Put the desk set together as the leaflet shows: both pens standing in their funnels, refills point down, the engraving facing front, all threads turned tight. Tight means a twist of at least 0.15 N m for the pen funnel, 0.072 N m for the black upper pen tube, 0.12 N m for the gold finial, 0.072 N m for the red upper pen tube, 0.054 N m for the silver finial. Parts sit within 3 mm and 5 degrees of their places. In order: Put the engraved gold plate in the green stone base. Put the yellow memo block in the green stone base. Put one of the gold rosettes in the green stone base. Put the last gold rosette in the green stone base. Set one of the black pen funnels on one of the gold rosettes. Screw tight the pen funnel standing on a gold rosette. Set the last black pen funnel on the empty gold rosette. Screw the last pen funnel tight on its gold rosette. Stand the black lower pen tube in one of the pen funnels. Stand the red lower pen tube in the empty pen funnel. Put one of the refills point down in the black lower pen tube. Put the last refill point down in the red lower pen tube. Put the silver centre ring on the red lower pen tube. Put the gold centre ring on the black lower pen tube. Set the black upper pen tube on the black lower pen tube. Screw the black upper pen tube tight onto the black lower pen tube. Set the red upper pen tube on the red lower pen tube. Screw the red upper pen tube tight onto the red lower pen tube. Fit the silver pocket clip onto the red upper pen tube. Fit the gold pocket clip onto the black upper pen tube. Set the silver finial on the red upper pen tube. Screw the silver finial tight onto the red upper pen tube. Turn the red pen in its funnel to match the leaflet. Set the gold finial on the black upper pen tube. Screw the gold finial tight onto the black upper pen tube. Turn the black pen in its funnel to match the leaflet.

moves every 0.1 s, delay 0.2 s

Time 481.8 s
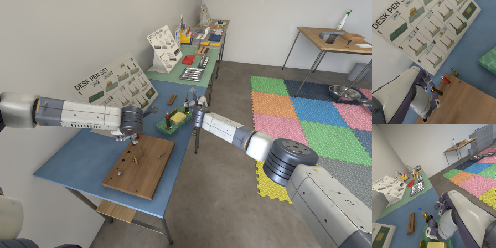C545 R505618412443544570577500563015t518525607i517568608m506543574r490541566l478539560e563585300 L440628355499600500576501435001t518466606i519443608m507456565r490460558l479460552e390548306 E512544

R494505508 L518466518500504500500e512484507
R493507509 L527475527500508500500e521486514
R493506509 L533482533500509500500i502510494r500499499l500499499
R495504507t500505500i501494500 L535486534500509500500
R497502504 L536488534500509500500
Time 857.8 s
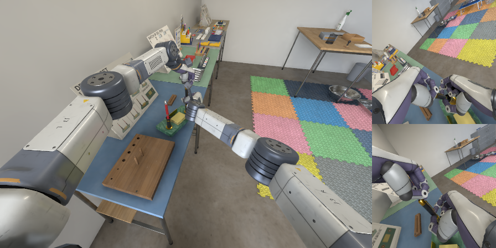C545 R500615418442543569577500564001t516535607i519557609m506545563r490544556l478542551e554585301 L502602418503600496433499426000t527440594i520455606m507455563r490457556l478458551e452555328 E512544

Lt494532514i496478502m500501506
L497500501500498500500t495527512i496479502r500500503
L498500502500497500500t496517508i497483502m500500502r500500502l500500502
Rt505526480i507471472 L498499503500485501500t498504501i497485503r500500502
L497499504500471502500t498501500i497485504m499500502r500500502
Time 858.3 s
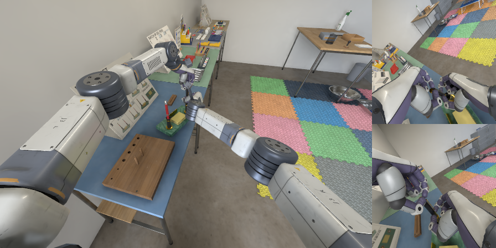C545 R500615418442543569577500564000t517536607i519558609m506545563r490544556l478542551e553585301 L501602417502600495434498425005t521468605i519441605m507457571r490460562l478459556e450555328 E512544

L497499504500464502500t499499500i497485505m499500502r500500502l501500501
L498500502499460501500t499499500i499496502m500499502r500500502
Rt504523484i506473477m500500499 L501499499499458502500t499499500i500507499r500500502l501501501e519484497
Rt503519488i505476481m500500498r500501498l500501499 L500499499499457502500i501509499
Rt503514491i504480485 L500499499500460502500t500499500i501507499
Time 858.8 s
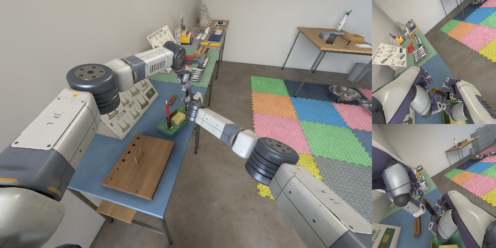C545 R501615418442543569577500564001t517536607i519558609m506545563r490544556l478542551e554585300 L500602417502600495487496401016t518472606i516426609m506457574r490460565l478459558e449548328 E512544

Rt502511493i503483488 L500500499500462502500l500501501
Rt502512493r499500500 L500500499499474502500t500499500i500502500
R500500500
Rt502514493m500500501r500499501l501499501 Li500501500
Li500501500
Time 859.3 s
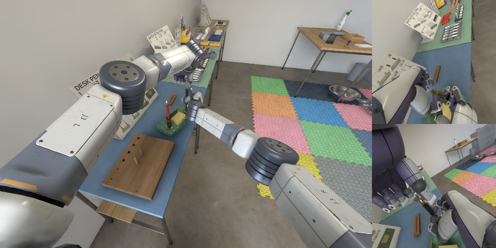C545 R500615418442543569577500564002t517534607i519556608m506545561r490544554l478543550e553585300 L500602417502600496546495412010t518470606i517435608m507456574r490460566l478461560e467549325 E512544

hold
hold
hold
hold
L500500500502500500500t500498500i500502500
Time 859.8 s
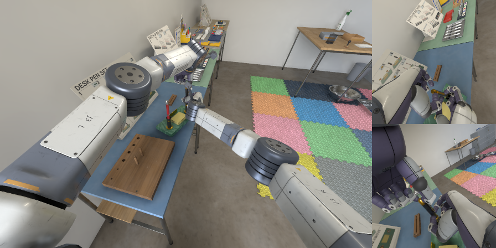C545 R501616418442543569577500564002t517534607i519556608m506545562r490543555l478542550e554585300 L500602417502600496546495411010t518470606i517435608m507456574r490460566l478461560e467549325 E512544

L499500498503501499500t500496500i501505500
Lt500496500
Lt500497500i501505500
Lt500502500i500505500
Lt500503500i500505500
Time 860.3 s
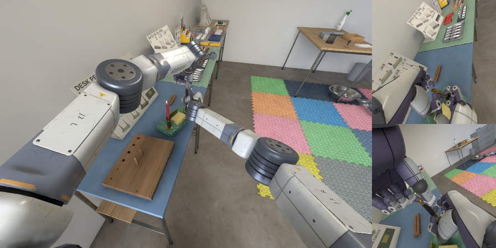C545 R501615418442543569577500564002t517534607i519556608m506545562r490543555l478542550e554585300 L500602417503600498545497411004t518467606i518440608m507456574r490460566l478461560e463547326 E512544

L500500500t500502500i500501500
Lt501489495i502509494m500500498r500500498l501500499
Lt502478488i504518486m500500497r500500497l501500497
Lt504472481i506524479m500500497
Lt504473482m500500497r500500497l501500497
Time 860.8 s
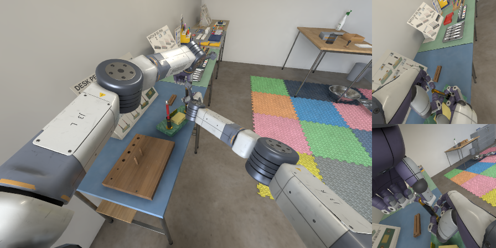C545 R501615418442543569577500564002t517534607i519556608m506545562r490543555l478542550e554585300 L500602417503600498545497411002t518467606i519444608m507456573r490460565l479461559e462548326 E512544

L500500500500501500500t504472481i507526478m500500497r500500497l501500497
L500500500501509500500m500500497
L500501501501518499500t503473480i507527477m500500497r500500497l500500498e475492503
L499501501500523499500i507527476m500500497r500499497l500500498
Rt503515492i503483487m500500501 L500501500500523499500
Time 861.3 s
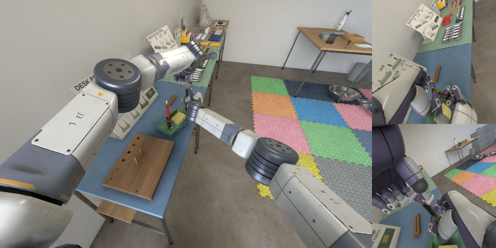C545 R500616418442543569577500564002t517534607i519556609m506545562r490543555l478542550e553585301 L500602417503600499537498407000t519465606i518443609m507456568r490460561l479461555e457546327 E512544

Rt503518490i504481485 L501501500501523499500m500500497r500499497l500499498
Rt503521487i504479483 L501501501501524500500
Rt503523486i505478482 L500501501501524500500
Rt504525484i506476480 L500501501501522499500m500499498r500499499l500499499
Rt504528481i506474477 L500501500500513499500
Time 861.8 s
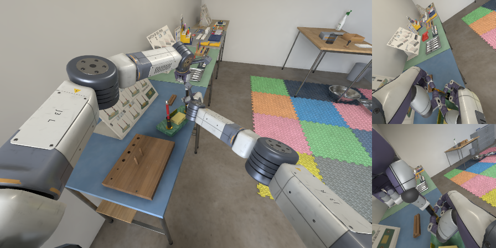C545 R501616418443543569577500564002t518534607i519556608m506545563r490543555l478542550e553585301 L500602417502600498494499400000t521464606i518443609m507456564r490459557l479460552e446547328 E512544

Rt504529479i507474476 L500501500500505499500
Lr499499499l500499500
hold
L500501500500502500500
L500501500500509500500
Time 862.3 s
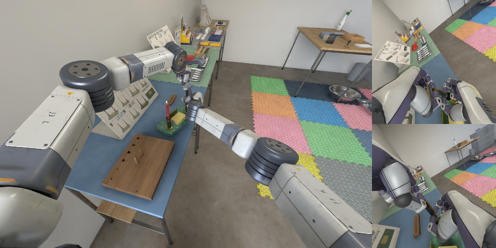C545 R501616418443544570577499564002t518534608i519556608m506545563r490543555l478542550e553585300 L500602417503600499478499402000t521464606i518443609m507455563r490458556l478459551e443548328 E512544

L500501500500518500500
L500501500501522499500
L500501500501521499500t499475480i507528475r500499500
L500501500501513499500
hold
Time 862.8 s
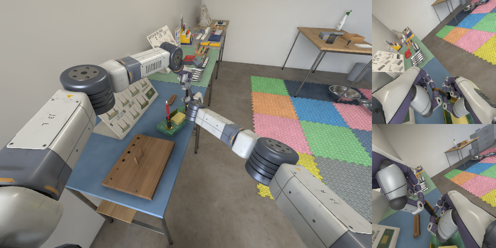C545 R501616418443544570577499564002t518534608i519556608m506545563r490543555l478542550e554585300 L500602417503600499454500411000t521464606i518443609m507455563r490458556l478458551e442552328 E512544

hold
L501501500500501500500t499480487i505523482
Lt499493496i502509495
Lt500501500i500499500
Rt503529477i507474478 Lt500503500i500497500
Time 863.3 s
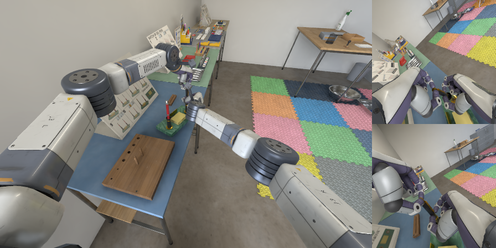C545 R501616418443544570577499564002t519534608i519556607m506545563r490543555l478542550e554585300 L500602417503600499447501415000t521464606i518443609m507455563r490457556l478458551e442553328 E512544

Lt500505500i499494500
L499500500t498509501i499490499m500501505r500502503l501502502
Lt497506500i499493499m500501506r500501503l500501503
Lt497502500i500497499m500500506r500502506l501502506
Lt498499500m499500506r500500504
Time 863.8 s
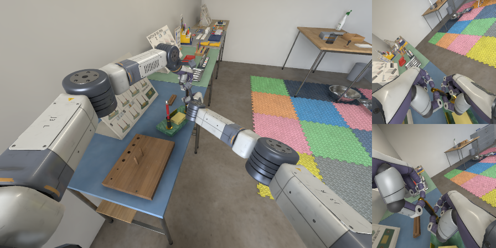C545 R501616418443543569577499564002t518534608i519557608m506545563r490543555l478542550e554585300 L500602417503600499447501415011t521471607i518435608m507456565r490458558l478459552e442553328 E512544

Li500501500m499500505l500500503
Lt499500500m500501504r500500502l500500502
Lr500500502l500500502
Lm500500501r500500502
Lm500500501r500501503
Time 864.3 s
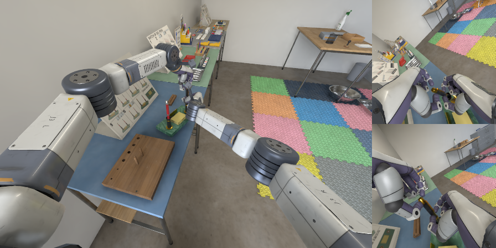C545 R501616418443543569577499564002t518534608i518557608m506546563r490543555l478542550e554585300 L500602417503600499447501415012t518472606i518434608m506457573r490459564l478461559e442553328 E512544

Lt500495498i501504498m500500499r500501501
L500500500500499500500t500498500i500501500m500500501r500501501
Lt500494498i501506498m500500499r500500499l501500499
L500500500500499500500t500501501i500499501m500500501r500500501l501500501e501495500
Lt500496499i500505499m500500499r500500499l501500499
L500499499499499500500t500502501i500498501m500500501r500500501l500500501
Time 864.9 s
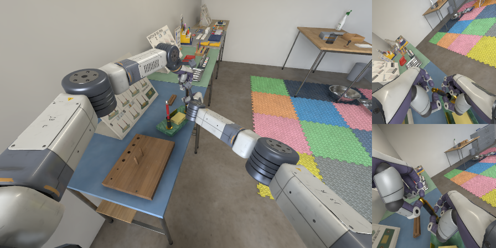C545 R501615418443543569577499564002t518534608i518557608m506546563r490543555l478542550e554585300 L500602417503600499448501414005t518468605i518438607m506457573r490460565l479461559e442552328 E512544

Li500499501
L499500499500498500500
L499500500500485500500
L499500500499470501500
L500500499499461501500
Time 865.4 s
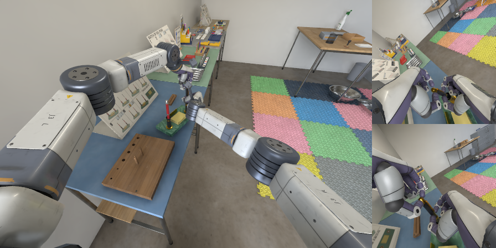C545 R501615418443543569577499564002t518535608i518557608m506545563r490543555l478542550e554585301 L500601417503600498457500410008t518469606i518437608m506457574r490460566l479461560e442550328 E512544

L500500499499455501500
L499499499499453501500
L499499499499457501500
L500499500499462501500
L500501499498470501500
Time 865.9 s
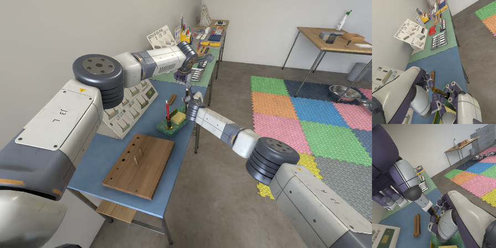C545 R501615418443543569577500564002t518535608i518557608m506546563r490543555l478542550e554585301 L500601417504600499533498406008t518469606i518437608m506457574r490460566l479461560e456545327 E512544

L500501498499485501500
hold
L498500500
hold
hold
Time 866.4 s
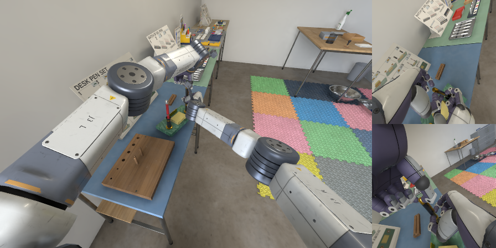C545 R501615418443543569577500564002t518535607i518557608m506546563r490543555l478542550e554585301 L500601416503600499557497418008t518469606i518437608m506457574r490460566l479461560e468549325 E512544

hold
L500500502499500500500t500495500i500505500
L500501503498500501500
L501502501498501501500i500505500
Lt500502500i501505500
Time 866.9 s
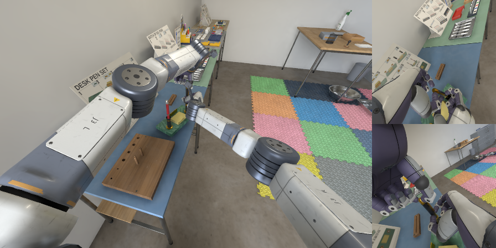C545 R501615418443544569577500564002t518535607i518557608m506546563r490543555l478542550e554585301 L500601417502600497557496418004t518467606i518440608m506457574r490460566l479461560e474551323 E512544

Li500501499
Lt501491495i502510494m500500498r500500498l500500499
Lt503479487i504518486m500500497r500500497l500500497
Lt504473482i506524481m500500497l501500497
Lm500500497r500500497
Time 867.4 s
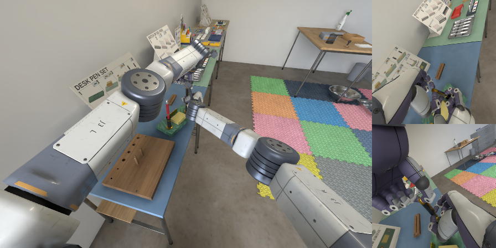C545 R501615418442543569577500564001t517535607i518557608m506545563r490543555l478542550e554585301 L500601417502600496556496417001t518466606i519443607m506457573r490460565l478461559e475552323 E512544

Lt504473481i506526480m500500497r500500497l501499498
L500501501500501500500m500500497l501500498
L500501501500507500500i507526478m500500497r500500497l500500498
L500501501500514499500m500500497l500500498
L499501501500518499500
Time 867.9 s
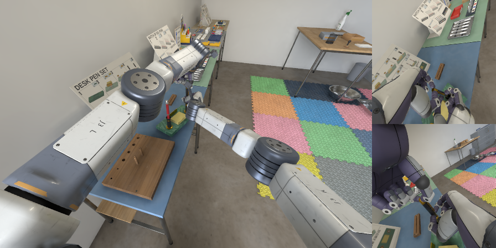C545 R501615418442543569577500564001t517535607i518557609m506545563r490543555l478542550e554585301 L500601417502600497555496416000t518465606i519443608m507457569r490460561l479460555e475552323 E512544

L499501501500521499500t503474480m500500497r500499497l500499498
L500501502501523499500e468492505
L500501502501522498500
L500501501500523498500m500499498r500499499l500499498
L500501501500523499500
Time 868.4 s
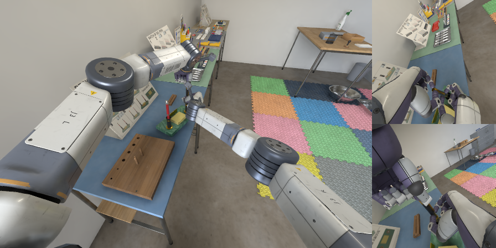C545 R501615418443543569577500564001t518535608i518557608m506545563r490543555l478542550e554585301 L500601417501600497522496403000t520465606i518443608m507457565r490459557l478459552e457547327 E512544

L500501501501518499500
Lr499499499
Rt503528476 L501501501500503499500
L501501501
hold
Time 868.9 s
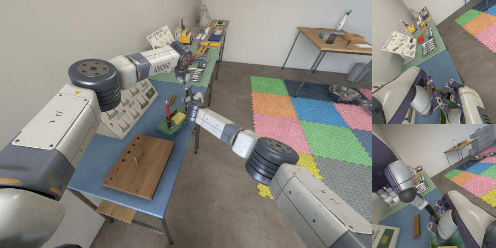C545 R501616418443544570577499564002t518535608i518557608m506545563r490543555l478542550e554585301 L500602417502600497494497400000t522465606i518443608m507456563r490458556l478458551e448548328 E512544

hold
L501501500500509500500
L501501501500518499500
L501501501500521499500
L501501500501520499500
L501501500501513499500t496475480i507527477m500499500r500499500
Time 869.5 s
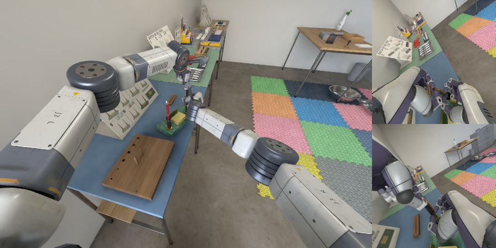C545 R501616418443544570577499564001t518535608i518557608m506545563r490543555l478542550e554585301 L500602418502600496477497403000t524464606i518443608m507456563r490458556l478458551e446550328 E512544

hold
hold
hold
Rt502528476i507472479 Lt497486491i503516490
Lt500501500i500501500
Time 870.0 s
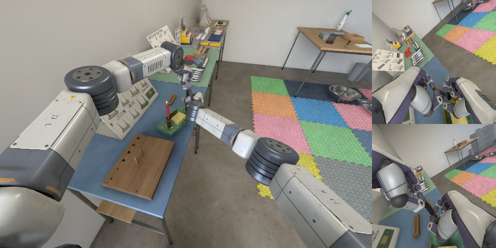C545 R501616418443543570577499564001t519535608i518557608m506545563r490543555l478542550e554585301 L500602418502600497463498407000t524464606i518443608m507455563r490457556l478458551e444551328 E512544

Lt500502500i500498500
Lt500504500i499495500
Ri507471476 Lt499509501i499491499m500501503r500501502l500501501
Rt503523481i506473478m500500499 Lt496508501m500501506r500500504l501503503
Rt503521484i506474480 Lt494504500i499496500r500501505l501502505
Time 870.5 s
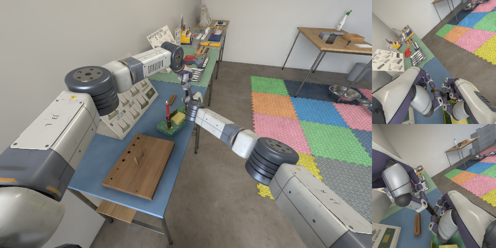C545 R500615418442543569577500564000t516536606i518558610m506546563r490543555l478542550e554585301 L501602418502600497463498407007t524468606i518438608m507455563r490457557l478459551e445552328 E512544

Rt504524482i506472477 Li500499500m500500506r500501503
Rt505526479i507471474 Lt497499499m500500505r500503504l500500502
Rm500500501 Lm500501505r500502503l500499503
Lt499500500r500502503
Rt505526480 Lr500500502l500500503
